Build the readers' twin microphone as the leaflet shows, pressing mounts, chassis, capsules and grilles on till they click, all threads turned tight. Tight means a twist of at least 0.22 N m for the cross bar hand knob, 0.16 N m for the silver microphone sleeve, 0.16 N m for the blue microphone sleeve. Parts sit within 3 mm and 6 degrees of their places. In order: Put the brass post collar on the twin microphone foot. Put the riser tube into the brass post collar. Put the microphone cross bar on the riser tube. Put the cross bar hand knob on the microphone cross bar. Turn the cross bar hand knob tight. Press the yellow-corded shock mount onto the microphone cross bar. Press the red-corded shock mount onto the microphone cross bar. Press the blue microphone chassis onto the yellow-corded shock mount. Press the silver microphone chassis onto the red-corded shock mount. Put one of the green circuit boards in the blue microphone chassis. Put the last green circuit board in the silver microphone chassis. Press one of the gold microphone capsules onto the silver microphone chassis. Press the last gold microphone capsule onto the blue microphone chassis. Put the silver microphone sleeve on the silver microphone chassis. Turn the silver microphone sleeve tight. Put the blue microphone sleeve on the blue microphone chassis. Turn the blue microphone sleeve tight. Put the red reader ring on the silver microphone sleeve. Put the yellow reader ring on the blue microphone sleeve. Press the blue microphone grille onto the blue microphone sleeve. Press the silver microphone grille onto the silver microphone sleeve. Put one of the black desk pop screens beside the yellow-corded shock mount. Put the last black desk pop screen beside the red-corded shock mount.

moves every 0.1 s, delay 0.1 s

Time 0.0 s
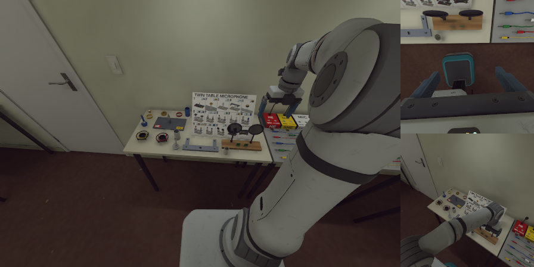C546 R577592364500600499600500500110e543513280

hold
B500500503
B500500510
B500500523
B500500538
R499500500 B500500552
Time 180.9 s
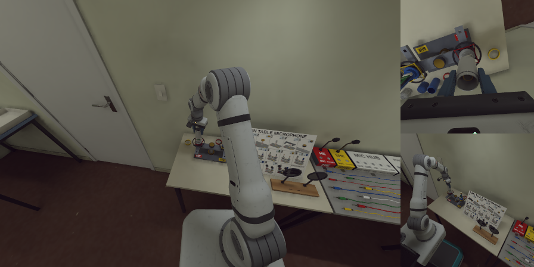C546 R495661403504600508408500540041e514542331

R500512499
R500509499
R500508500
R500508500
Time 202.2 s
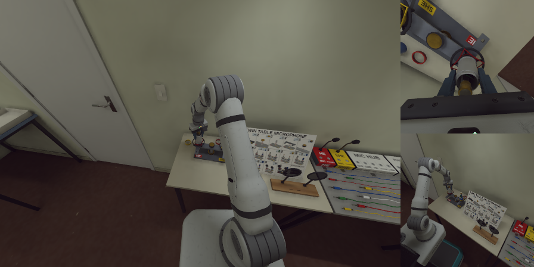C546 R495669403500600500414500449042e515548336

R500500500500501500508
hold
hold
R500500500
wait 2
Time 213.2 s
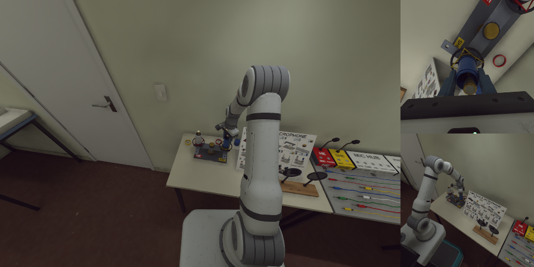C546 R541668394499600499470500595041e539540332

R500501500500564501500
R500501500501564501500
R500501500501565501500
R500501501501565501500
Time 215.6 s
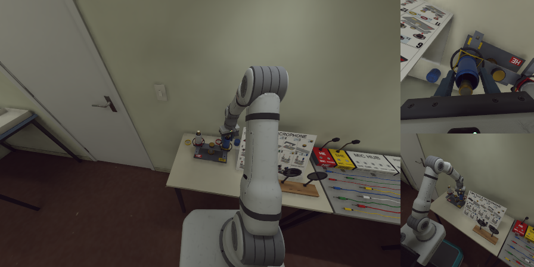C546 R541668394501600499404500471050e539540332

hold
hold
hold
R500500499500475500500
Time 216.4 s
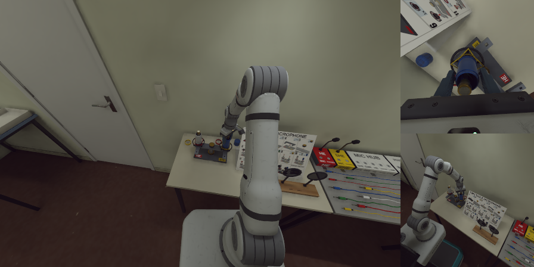C546 R541668394501600499443500418050e539540332

R500500500500436500500
R500500500500436500500
R500500500500437500500
R500499500500437500500
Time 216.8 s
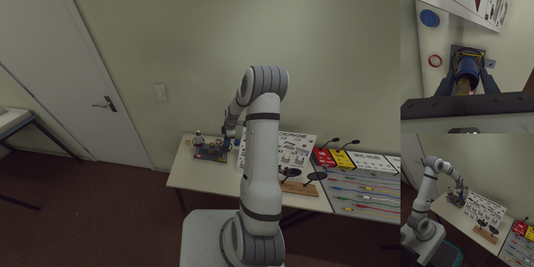C546 R541668394501600500529500404050e539540332

R500500500500436500500
R500500500500436499500
R500500500500436499500
R500499500500436499500
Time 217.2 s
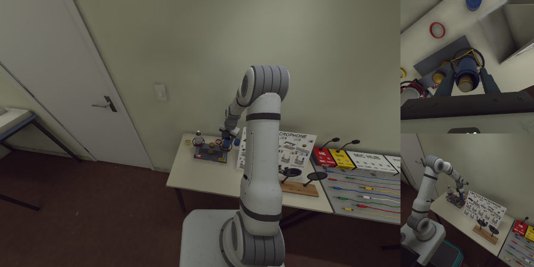C546 R541668394500600501593500462050e539539332

R500499500500437500500
R500500500499437500500
R500500500499436499500
R500500499500436499500
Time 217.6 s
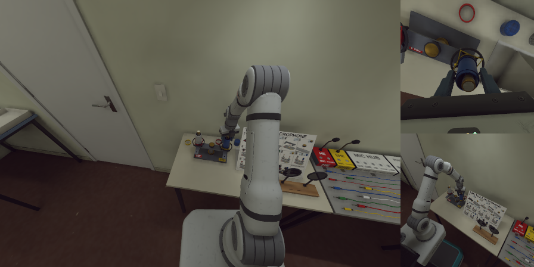C546 R541668394499600500587500549050e539540332

R500500499500436499500
R500500499500437499500
R500500500500437499500
R500500500500436500500
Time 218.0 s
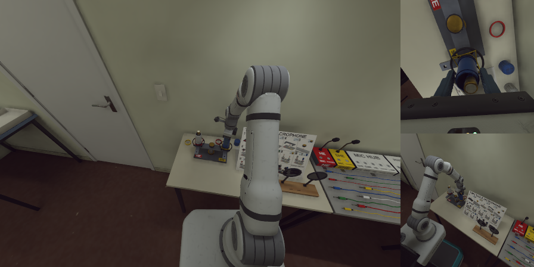C546 R541668394500600500517500599050e539540332

R500499500500440500496
R500500500500461500500
R500500500
R500500500500497500496
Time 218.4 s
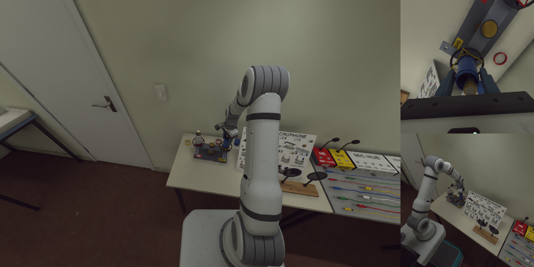C546 R541668394500600500451500587046e539540332

hold
R500500500500500500496
hold
hold
R500500500500505500500
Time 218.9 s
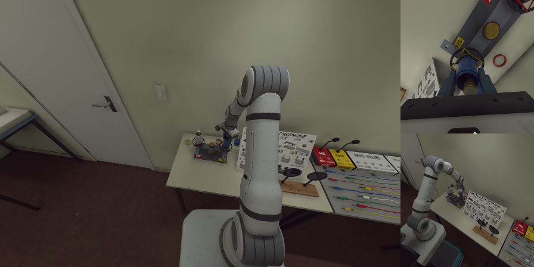C546 R541668394500600500450500587042e539540332

R500500500500525500500
R500500500500548500500
R500500500501561500500
R500500500500563500500
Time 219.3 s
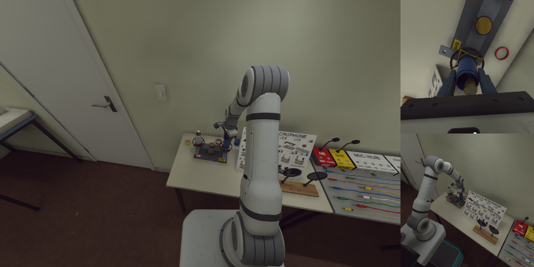C546 R541668394500600500492500600042e539540332

R500500500500563500500
R500500500501564500500
R500500500501564500500
R500500500500564501500
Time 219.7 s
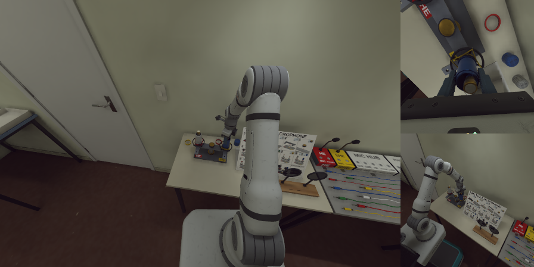C546 R541668394500600500573500569042e539540332

R500500500501564501500
R500500500501564500500
R500500500500564500500
R500500500500564501500
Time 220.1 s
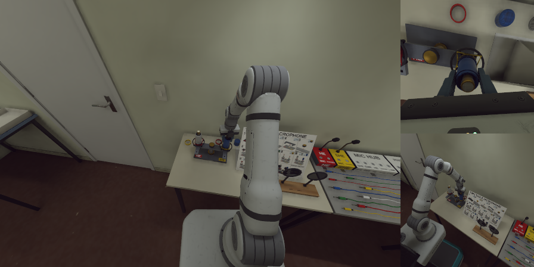C546 R541668394500600500599500486042e539540332

R500500500501563501500
R500500500501563501500
R500500500500564501500
R500500500500564501500
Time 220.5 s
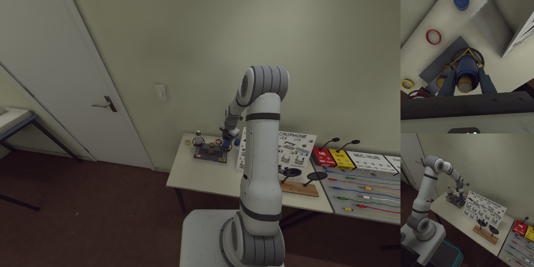C546 R541668394500600500551500414042e539540332

R500500500501564501500
R500500500501564500500
R500500500501564500500
R500500500501564501500
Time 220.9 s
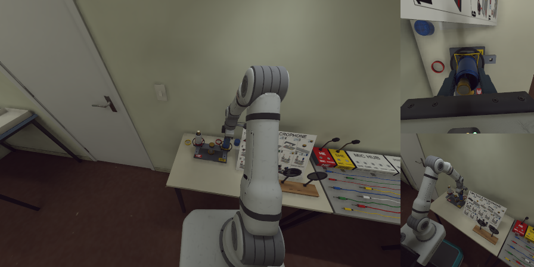C546 R541669394500600499464499407042e539540332

R500500500501564501500
R500500500501559500510
R500500500500538500508
R500500500500516500500
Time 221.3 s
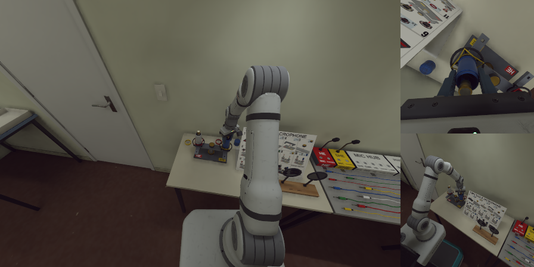C546 R541669394500600500406500465042e539540332

hold
hold
hold
hold
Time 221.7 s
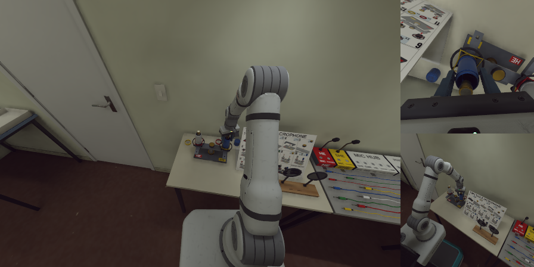C546 R541669394500600500404500471050e539540332

hold
R500500500500475500500
R500500500500450500500
R500500500500437500500
R500499500500437500500
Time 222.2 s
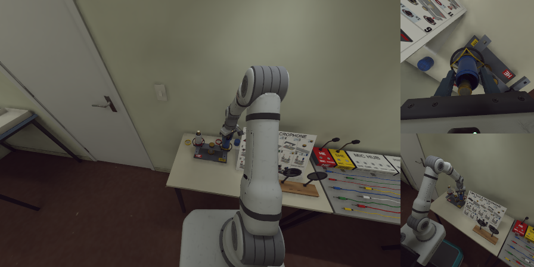C546 R541669394500600500434500425050e539540332

R500499500500437499500
R500500500500436499500
R500500499500436500500
R500500499500436500500
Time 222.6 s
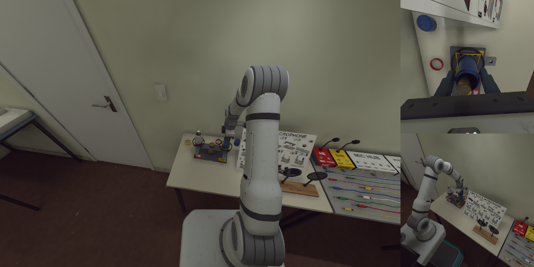C546 R541669394500600500518500402050e539540332

R500499500500437500500
R500500500500436499500
R500500500500436499500
R500500500500436500500
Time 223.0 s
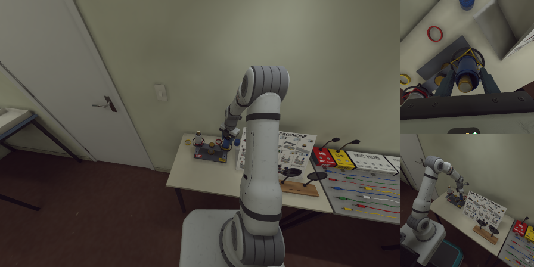C546 R541669394500600500588500452050e539540332

R500499500500437500500
R500500500500437499500
R500500500500436499500
R500500500500436499500
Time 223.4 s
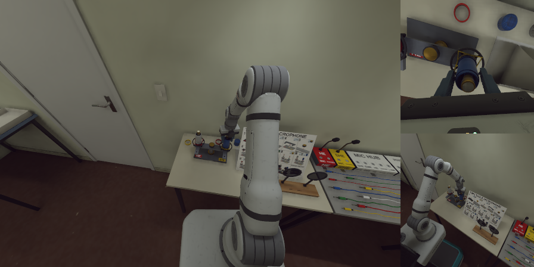C546 R541669394500600500592500539050e539540332

R500500500500436499500
R500500499500437499500
R500499500500437500500
R500499500500436500500
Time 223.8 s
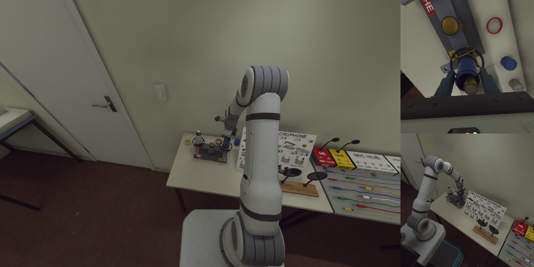C546 R541669394500600500528500596050e539540332

R500500500500436499500
R500500499500440499496
R500500500500461500500
R501500500500484500500
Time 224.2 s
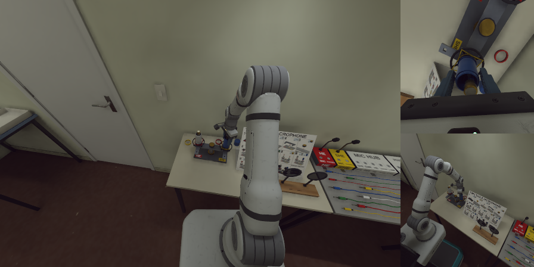C546 R541669394500600500452500588046e539540332

R500500500500498500496
hold
R500499500500500500496
hold
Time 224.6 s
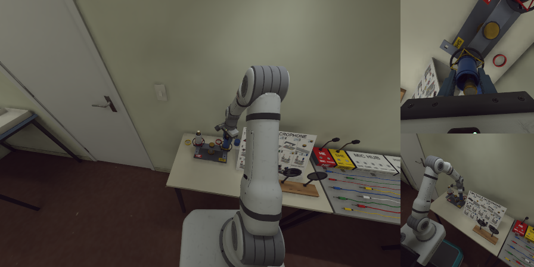C546 R541669394500600500450500587041e539540332

hold
R500499500500505500500
R500500500500525500500
R500500500500548500500
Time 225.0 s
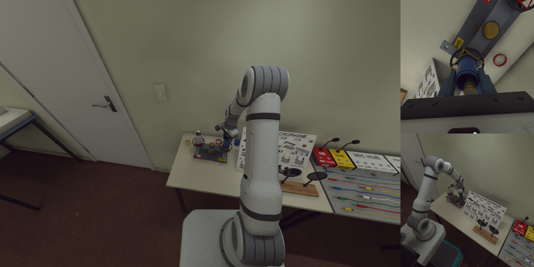C546 R541669394500600500462500592041e539540332

R500500500500561500500
R500500500500563500500
R500500500501563501500
R500500500501564501500
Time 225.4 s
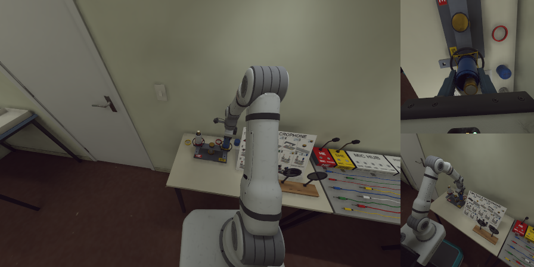C546 R541669394500600500546500589041e539540332

R500500500500564501500
R500500500500564500500
R500500500500564500500
R500500499500564501500
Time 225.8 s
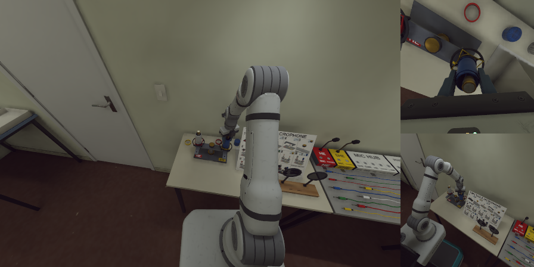C546 R541669394500600500598500519041e539540332

R500500500500564501500
R500500500500564501500
R500500500500563501500
R500500500501563501500
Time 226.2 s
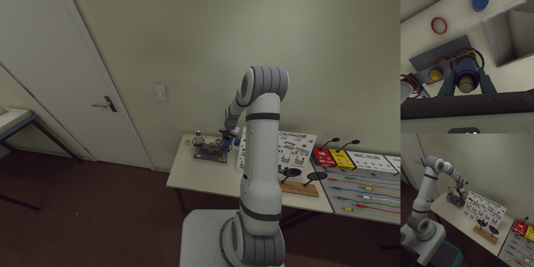C546 R541669394500600499576500435041e539540332

R500500500501564500500
R500500500501564500500
R500500500501564501500
R500500500501564501500
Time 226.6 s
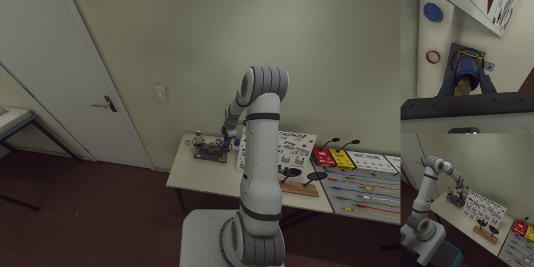C546 R541669394500600499497499400041e539540332

R500500500501564500500
R500500500501564500500
R500500500501564500500
R500500500501559500510
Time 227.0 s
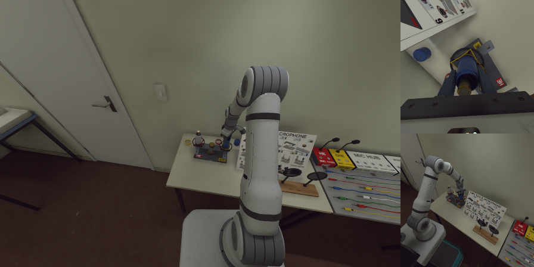C546 R541669394500600500420500440041e539540332

R500500500500538500508
R500500500500516500500
hold
R500500500501500500500
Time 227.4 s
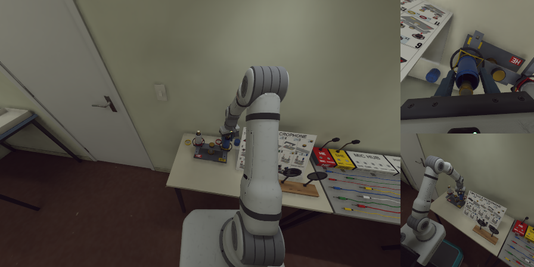C546 R541669394500600499404500471049e539540332

hold
R500499500
hold
hold
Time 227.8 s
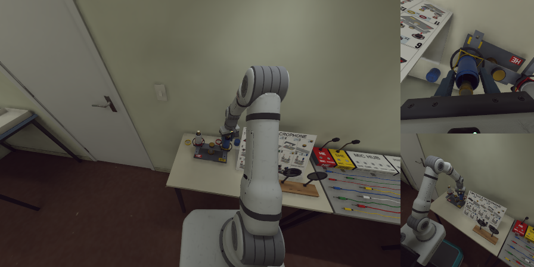C546 R541669394500600500404500471049e539540332

R500500500500475500500
R500500500500450500500
R500500500500437499500
R500500500500437499500
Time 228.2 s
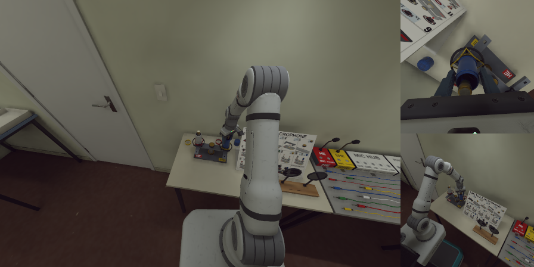C546 R541669394500600500434500425049e539540332

R500500499500436499500
R500500499500436500500
R500499500500436500500
R500499500500437500500
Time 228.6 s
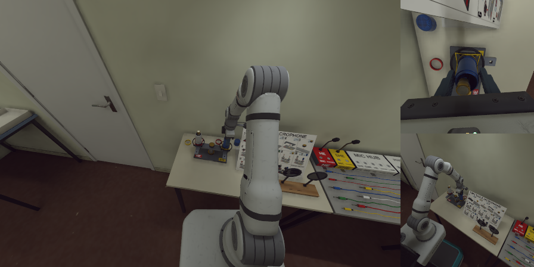C546 R541669394500600500518500402049e539540332

R500500500500437499500
R500500500500436499500
R500500500500436499500
R500500500500436499500
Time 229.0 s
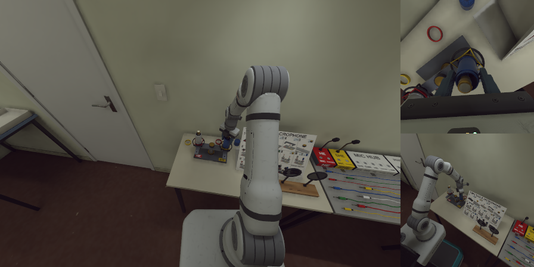C546 R541669394500600500588500452049e539540332

R500500500500437499500
R500500500499437499500
R500500500499436500500
R500500500500436500500
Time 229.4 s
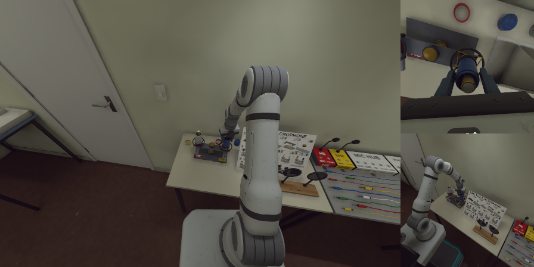C546 R541669394500600500592500539049e539540332

R500499499500436500500
R500499499500436499500
R500500500500436499500
R500500500500437499500
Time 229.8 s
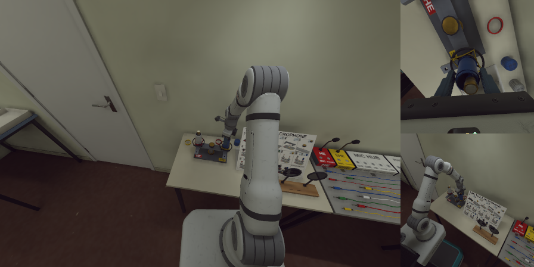C546 R541669394500600500527500596049e539540332

R500500500500437500500
R500499500500440500496
R500500500500461500500
R500500500500484500500
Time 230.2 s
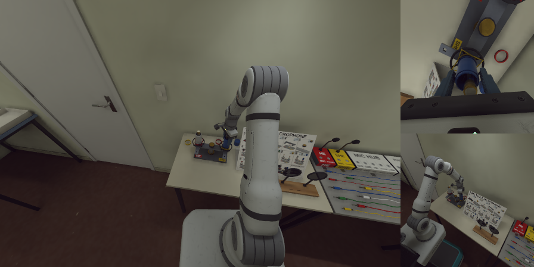C546 R541669394500600500452500588045e539540332

R500500500500497500496
hold
R500500500500501500496
hold
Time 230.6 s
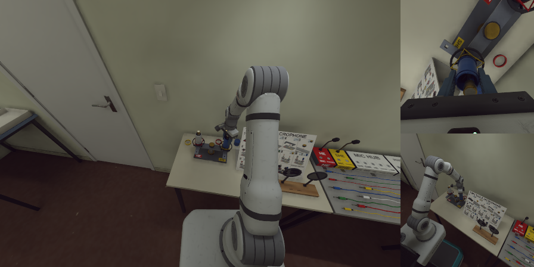C546 R541669394500600500450500587042e539540332

hold
R500500500500504500500
R500500500500525500500
R500500500500548500500
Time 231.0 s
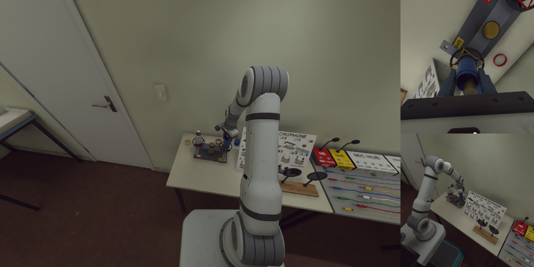C546 R541669394500600500462500592042e539540332

R500500500501561500500
R500500500500563500500
R500500500500563501500
R500500500501564501500
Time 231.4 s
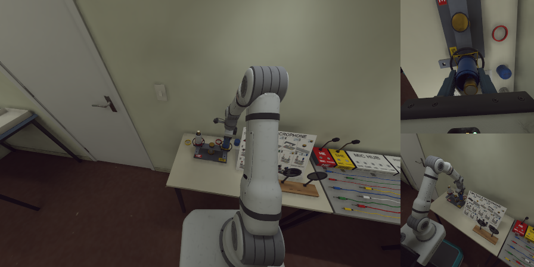C546 R541669394500600500546500589042e539540332

R500500500501564500500
R500500500500564500500
R500500500500564501500
R500500500501564501500
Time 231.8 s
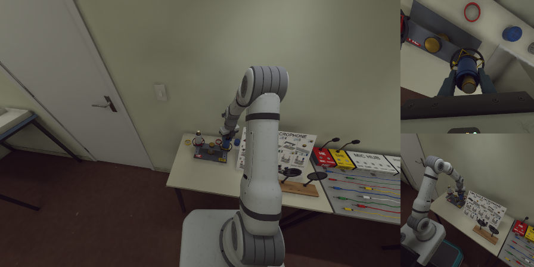C546 R541669394500600500598500519042e539540332

R500500500501563500500
R500500500500563500500
R500500500500564501500
R500500500501564501500
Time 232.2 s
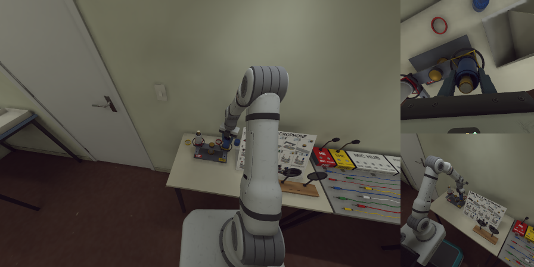C546 R541669394500600500576499435042e539540332

R500500500501564501500
R500500500500564501500
R500500500501564501500
R500500500501564501500
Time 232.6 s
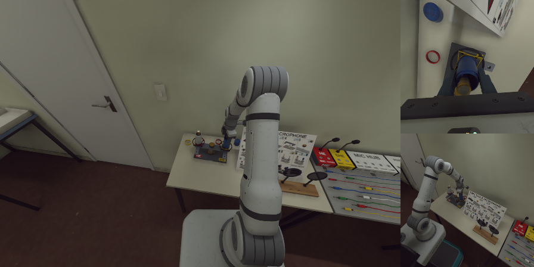C546 R541669394500600499497499400042e539540332

R499500500501564500500
R500500500501565500500
R499500500501565500500
R500500500501561500500
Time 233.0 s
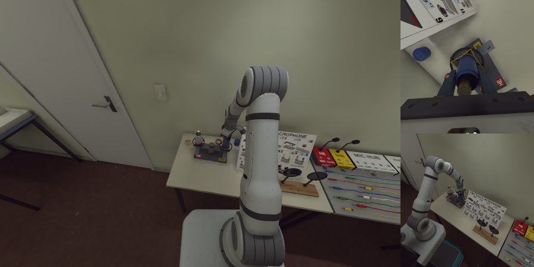C546 R541669394500600499420500439042e539540332

R500500500501540500500
hold
hold
R500500500500501500500
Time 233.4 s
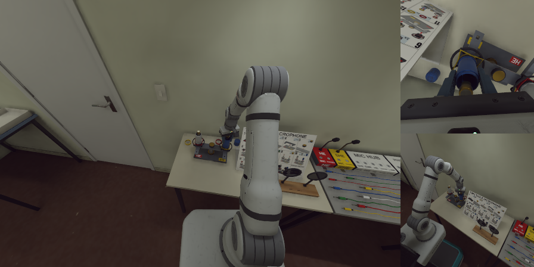C546 R541669394500600500404500470041e539540332

hold
hold
R500500500500500500510
R500500500500500500509
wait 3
